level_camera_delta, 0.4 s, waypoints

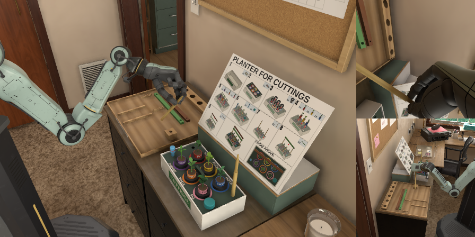R -18 631 957, 46 59 -66, 83 -1 56, 4, tips 19 43 148, 31 65 150, 8 67 150, -14 52 67. Base. Camera 1604, -1 60 80, 100 2 0

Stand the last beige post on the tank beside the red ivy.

R538432421454495473496t503514496i498492497m500494497r500500500 B500500500
